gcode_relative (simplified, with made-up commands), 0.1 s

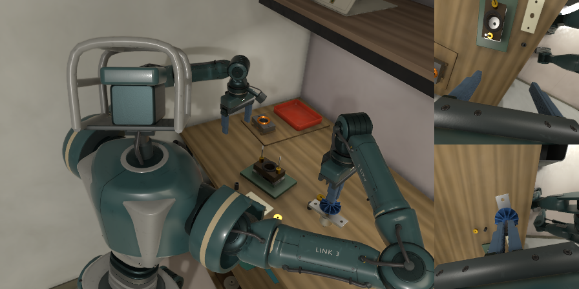R 330 -330 270, 0 0 -100, -98 18 0, 7. L 489 76 221, -1 -1 -100, -98 18 0, 93. Base. Camera -349 -486 930, 62 48 -62, 61 -79 1

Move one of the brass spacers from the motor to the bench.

T1 G91 G1 X0.0 Y0.0 Z0.0 A0.0 B0.0 C0.0 S0.2
T2 G91 G1 X8.8 Y-13.6 Z-9.1 A0.2 B-0.2 C0.0 S57.4
